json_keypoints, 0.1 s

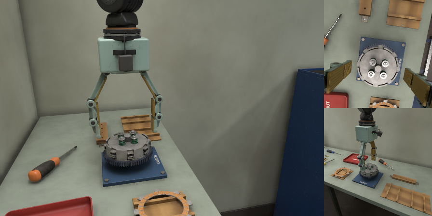R 798 -15 116, 0 0 -100, -77 -63 0, 138. Base. Camera 429 524 395, 42 -85 -32, -90 -44 0
{"arm": {"points": [797.9, -14.8, 236.2, 858.8, 35.3, 116.3, 737.1, -64.7, 116.2]}, "base": [0.0, 0.0, 0.000]}

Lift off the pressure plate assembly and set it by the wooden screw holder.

{"arm": {"points": [798.5, -14.6, 219.2, 859.5, 35.5, 99.3, 737.7, -64.4, 99.1]}}
